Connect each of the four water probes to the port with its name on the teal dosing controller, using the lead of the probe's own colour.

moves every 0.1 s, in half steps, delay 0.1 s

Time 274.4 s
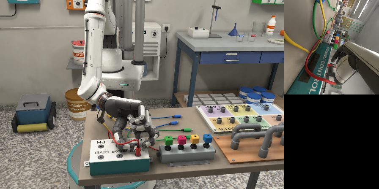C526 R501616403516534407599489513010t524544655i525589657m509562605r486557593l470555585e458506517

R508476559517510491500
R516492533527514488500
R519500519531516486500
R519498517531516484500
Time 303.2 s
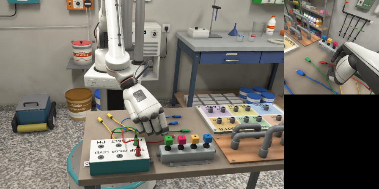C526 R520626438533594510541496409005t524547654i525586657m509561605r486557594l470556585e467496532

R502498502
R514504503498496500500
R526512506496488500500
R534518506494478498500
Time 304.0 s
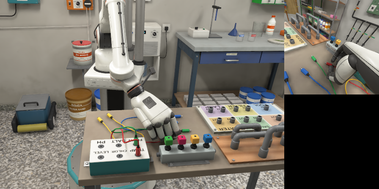C526 R529634439532594512557491418005t524547654i525586657m509561605r486557594l470556585e470502524

R500514502
R496508502500500498500
R498504502
R500504502
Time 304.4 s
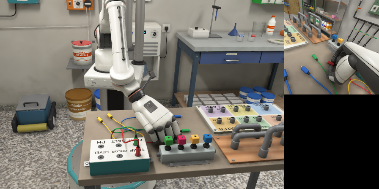C526 R529636439533594512558491419005t525547654i525586657m509561605r486557594l470556585e470503522

hold
Rt499504501i500497500
Rt499506501i500495500
Ri500495500
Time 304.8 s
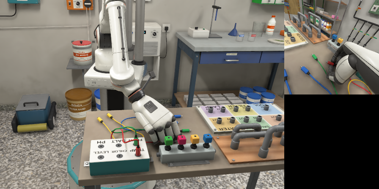C526 R529636439533594512557491419001t525550654i525584657m509561605r486557594l470556585e470503522

Ri500500499
Rt500498500
Rt500504498i501493497m500501498r500500498l500500498
Rt501511494i502486494m500500496r500500496l501500496
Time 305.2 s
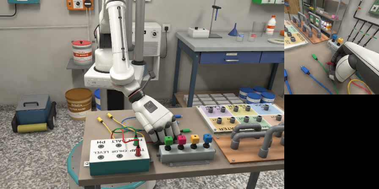C526 R530636439533594512557491419000t525552654i526582656m509562605r486557594l470556584e470503522

Rt502516492i504482491m500500495r500500496
Rt502515493i503485493m500500495r500500496l501501496
Ri502485492m500500495r500500496l501501496
Rt501517492i500484491m500500496r500500496
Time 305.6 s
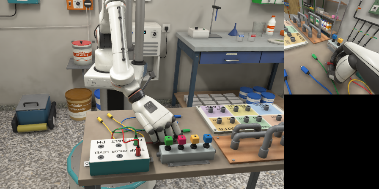C526 R530636439533594512558491419000t525552654i528579656m509562598r486557588l470557579e470503522

Rm500500496r500501496l500501497
Rt502518492m500500496r500501496l500501497
Rm500500496r500501496l500501497
Ri503483491m500501496r500501496l500501497
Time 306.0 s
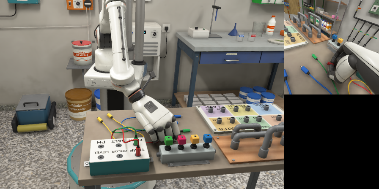C526 R530636439533594512557491419000t525552654i526579656m509562593r486558583l470558575e470503522

hold
R498496504t502518491m500502498r499502498l500501498
R498478504
R500456502496500500500m500501499r499502499
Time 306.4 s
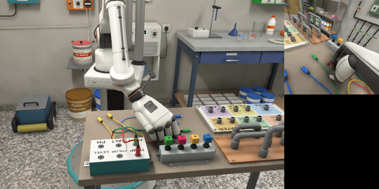C526 R530635439533594513557491419000t524552654i526579656m509564589r486560580l469559572e470503523

R502438498490496505500
R502438496481492511500t502519491i503482490
R502454492475488514500t502518491i503483490r500501499
R504468494471486516500t502514493i500486492m500500499
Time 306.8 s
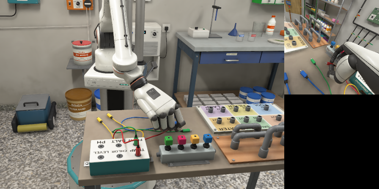C526 R530623437526597502562485423000t523553655i536578657m509564589r486561579l469559572e470497532

R506474494469486516500t503509495i492492495r500502498l500501499
R504476492469486516500t506508496r500501499
R504476492469486516500i499491495
R505474490469486516500i501492495l501499501
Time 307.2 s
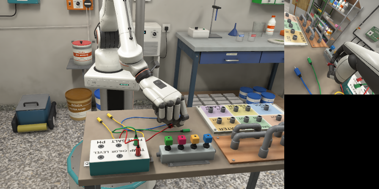C526 R531618434515597481572477435000t525551655i526579657m509564588r486562578l468560571e471494537

R505474490469486516500t501510495m500500501
R507476488467486516500i502491495r499500501
R505474488467486516500t500510495i502492496
R505474490469486518500t500511494i502491495
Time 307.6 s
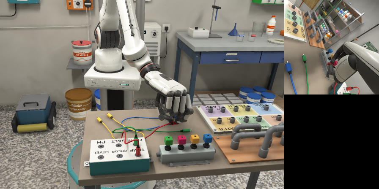C526 R532613430506592460582473449000t526551655i526579657m509564589r485561579l469559572e471492541

R505472490469486518500t500510495i501492496
R505472488467486516500
R505472486467486516500i501491495
R505470486469486518500i502491495
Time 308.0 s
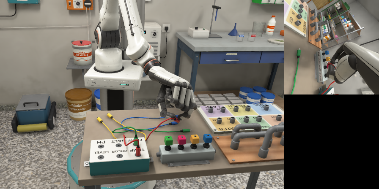C526 R533607426500580440590473464000t525551655i526579657m509564589r485561579l469559572e472491543

R507468486469486518500t500510495
R505468486467486516500
R505470484467486516500t500511495i502490495
R505474482469486516500t500510495i502491495
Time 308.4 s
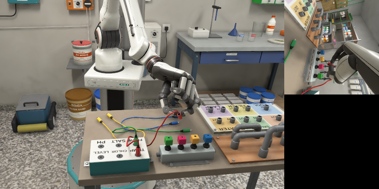C526 R534599421498564423596479480000t525551655i526579657m509564589r485561579l469559572e472491544

R505484478469486516500i501491495
R504494476469486516500t500512494i501489494
R502510474469486516500t501514493i502487493
R502522472471488514500i503486492
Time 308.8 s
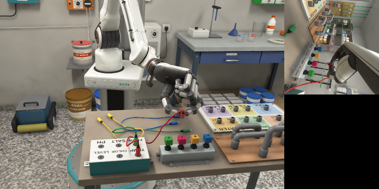C526 R536597415500544410599488494000t523552655i526580657m509564589r485561579l469559572e474493539

R500528476477490511500i503487492
R499522484484492507500t502512494i502488493r500500499
R496510494492496503500t501509496i501491495m500500499
R498502500
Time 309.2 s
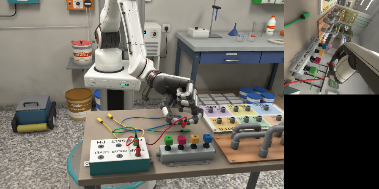C526 R536602411503533406600494501000t523552655i526580657m509564589r485561579l469559572e476498532

Rt501510495
Rm500500501
R498500504498500500500
R500508504494500502500
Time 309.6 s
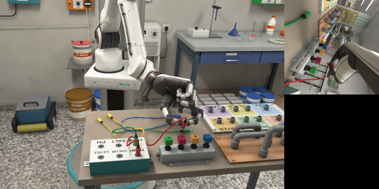C526 R536602411503533405600494501000t523552655i526580657m509564589r485561579l469559572e476498531

R500518506492500503500
R498522506492502503500
R496518504492502501500
R496514504492500501500
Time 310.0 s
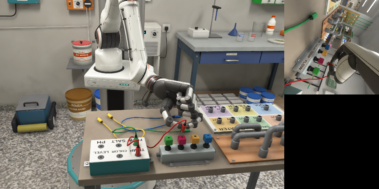C526 R536606412501527404600496500000t523552655i526580657m509564589r485561579l469559572e478501528

R498512502494500502500
R498508502
R500506502
R500504502t501509496
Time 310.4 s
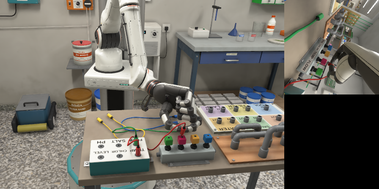C526 R536608411501525403600497500000t523552655i526580657m509564589r485561579l469559572e480503526

R498506502
R498506504t501510495
R498506504t502512494i502489493
R498506504t503513493i503487492
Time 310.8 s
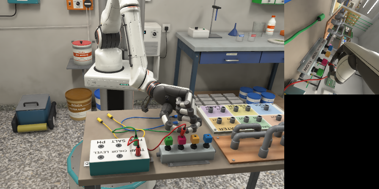C526 R536609411501525403600497500000t521552655i526580657m509564589r485561579l469559572e480503526

R498504502t504515492i503485491
R498502502t504513494i503488493m500500499
Rt503512494i502489494
Rt504513493i503487493
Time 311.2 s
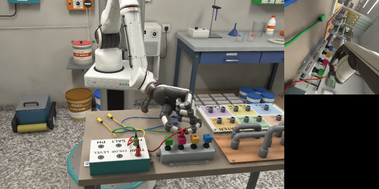C526 R536610411501525403600497500000t521552655i527579657m509564588r485561579l469559572e480504525

R498502504t504515492i502486492
Rt504517491i502484490m500500501
Rt504519490i502483489
Ri504482489
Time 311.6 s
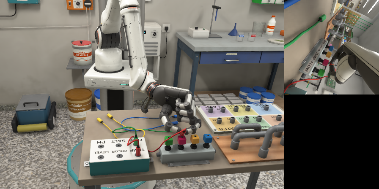C526 R536610412501525403600497500000t520552655i526579657m509564589r485561579l469559572e480504525

hold
R498500502
R498500500502500498500
R496502502504500498500
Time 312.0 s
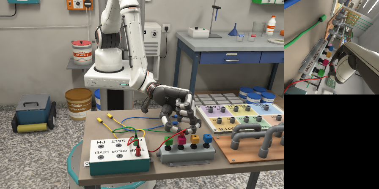C526 R536610411501525403600497500000t520552655i526579657m509564589r485561579l469559572e480504525

hold
R498504502
R498506498
hold
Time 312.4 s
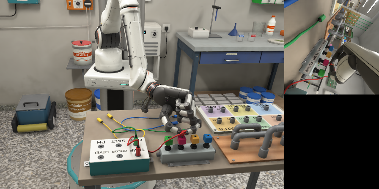C526 R536611411501527404600497500000t520552655i526579657m509564589r485561579l469559572e480504525

R498502502
Rt505518491i503485491
Rt505518490i503484490
Rt505519490i503483490
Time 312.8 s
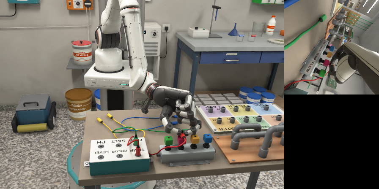C526 R536611411501526404600497500000t521553655i526579657m509564589r485561579l469559572e480504524

Ri504483490
hold
hold
hold
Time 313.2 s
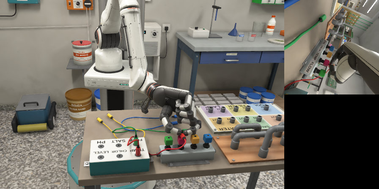C526 R536611411501526404600496500000t521553655i526578657m509564589r485561579l469559572e480504525

hold
R498498504
R500496504
R500490504
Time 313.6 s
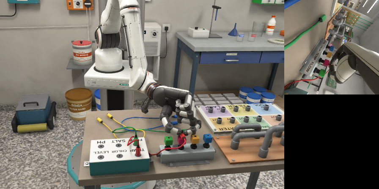C526 R536611411501527404600497500000t521553655i526578657m509564589r485561579l469559572e480504525

R500482504
R500466504498500504500t503516491i503484490
R500458504496500508500t501512493i502488493m500500499l500501500
R500468504t500509495i502491495r500501499
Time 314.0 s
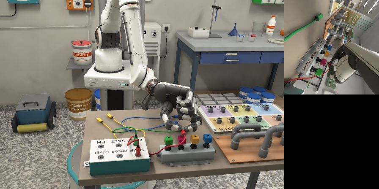C526 R537605411501525403600499500000t523553655i526578657m509564589r485561579l469560572e479501529

hold
Rt500508495i502492495l501500500
hold
hold
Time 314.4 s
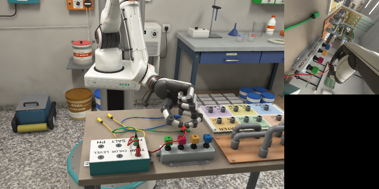C526 R537604412500525403600500500000t522552655i527578656m509564588r486562579l468560571e479500530

R498496504504500494500t500508496m500500501r500499500
R498496504511498489500
R498496502515498483500
R496494500517498481500
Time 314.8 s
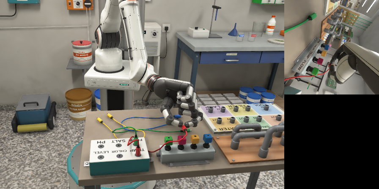C526 R537604412503531405600493501000t521552655i527578656m509564589r486561579l469560572e477500530

R494494500519498479500t501509495i501491495
R494492500517496479500t501508496i501492496
R496494502515496483500
R496498502513498485500
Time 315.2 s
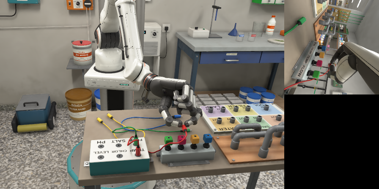C526 R536604412510543410598478501000t521552655i526578657m509564589r486561579l469560572e475499529

R498510502
R498520502
R498520502500500500500
R498514502
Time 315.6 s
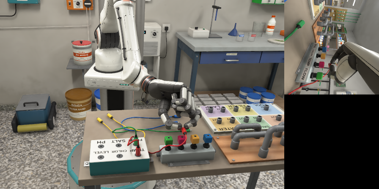C526 R537608412512545412597475500000t521552655i526578657m509564589r486561579l469560572e475501527

R498508502
R498506502
R498504502
R498504502
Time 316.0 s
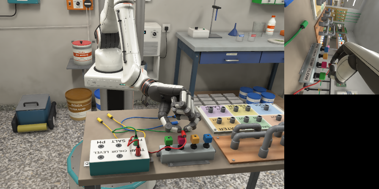C526 R537610412512545412597474500000t520552655i526578657m509564589r486561579l469560572e475502525

R498502502
R498500502
R498500502
hold
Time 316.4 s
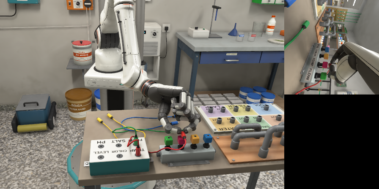C526 R536611412512545412597474500000t520552655i526578657m509564589r486561579l469560572e476502525

hold
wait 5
R500496504
R500494504
R498488504
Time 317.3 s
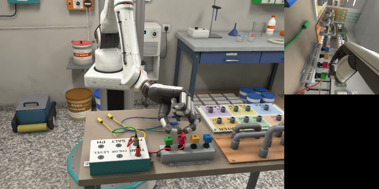C526 R537610412512545412597474500000t520554654i526577656m509564589r486561579l469560572e476502525

R498484502t502508497i502492496
R498474502500500496500t505507497i501494497l501499501
R500464500501500492500t505509496i501492496
R498474502t505512495i502490495
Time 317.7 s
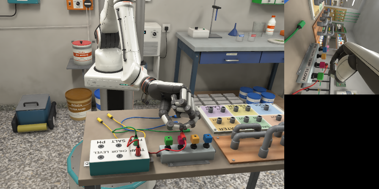C526 R537605412513545412596472500000t522557652i527573654m509564589r486561579l469559572e475500528

Rt504514494i502489494
Rt504516493i502487493
Rt504516492i502486492
Rt504513493i502488493m500501498r500501499l500501499
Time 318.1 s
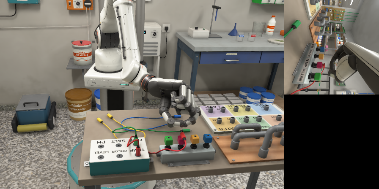C526 R537605412514545412596471500000t522559653i527573655m509564589r486561579l469559572e474500528

R498484506498500500500t504509494i502493495m500500501r500500501l500500501
R497464510496500498500t503497499i500505499m500499507r500500505l500499504
R496452508498504500500t501485503i497515502m500497515r500498508l502496510
R496452504504512506500t501483504i498518503m499500511r500497507l501497507
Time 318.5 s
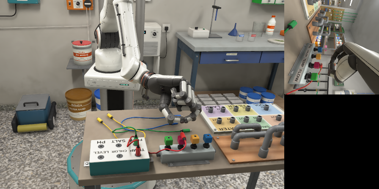C526 R536599413513544411596471500000t524554653i528579654m509562597r486560584l469557577e473497532

R496464498511520511500t500488501i498513502m499500508r500498505
R498484494519522513500i498505500m500500504l501500502
R499496490523524513500i498500500r500500503l501500502
R499500490527522514500i499499500r500500503l501500502
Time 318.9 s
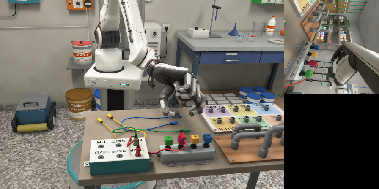C526 R535596411495555417596481481013t524542654i525591656m509562605r486558590l470556582e474493539

R499500490529520512500t500501500r500500503l500500503
R497502488529520510500
R497504490530518508500r500499502
R497502488532518506500
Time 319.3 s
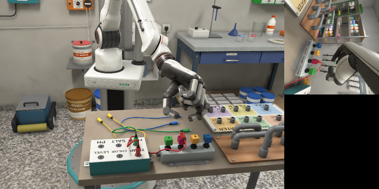C526 R534598409478571433593495465012t524543654i525591657m509562605r486558593l469556585e477494539

R495502486532516502500l501500500
R495502486534514500500
R493502488534512496500t500501500
R493502486534510494500
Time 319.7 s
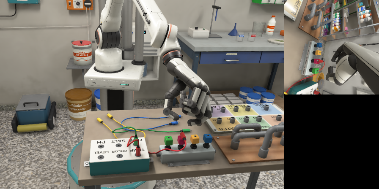C526 R533599407472585456589506455012t524543654i525591657m509562605r486557593l470556585e479498533

R493504486535510492500
R495504486535508490500
R493504486533506486500
R493504486533504484500
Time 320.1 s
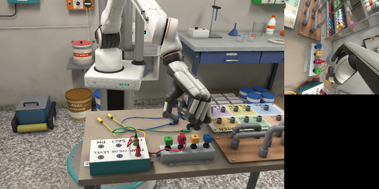C526 R532601405476595481587512452012t524544654i525591657m509562605r486557593l470556585e480506522

R491504485533502482500
R491506485531500480500
R493506488529500478500
R493506490529498478500
